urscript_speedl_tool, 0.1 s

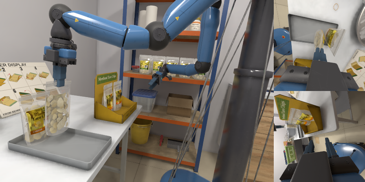R 119 189 1114, -58 60 -56, 16 75 64, 40. L -272 105 537, -8 100 1, -97 -8 25, 2. Base. Camera 1092, 2 21 98, 100 -8 0

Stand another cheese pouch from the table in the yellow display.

speedl(in_tool([0.000, 0.000, 0.000, 0.00, 0.00, 0.00]), a=5) # right
rq_move(146) # right
speedl(in_tool([-0.126, -0.100, -0.072, -0.06, 0.00, 0.00]), a=5) # left
rq_move(255) # left
set_base([0.000, 0.000, 0.00])
